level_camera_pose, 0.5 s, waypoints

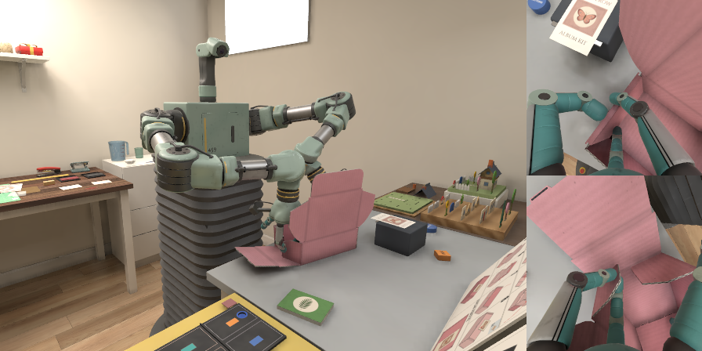R 62 397 813, -3 100 8, 48 -5 88, 69, tips 0 -4 143, 98 57 126, -5 9 144. L 265 357 945, 56 81 -19, 4 -25 -97, 48, tips 0 0 147, 17 -9 108, -69 -33 150. Base. Camera 1236, 0 22 97, 100 -1 0
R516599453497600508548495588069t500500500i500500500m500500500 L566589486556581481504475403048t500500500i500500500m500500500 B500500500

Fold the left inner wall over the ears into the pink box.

R515600453496600508548495588054t500504498m505490495 L558589488558581488516474405049t501500500m501498500
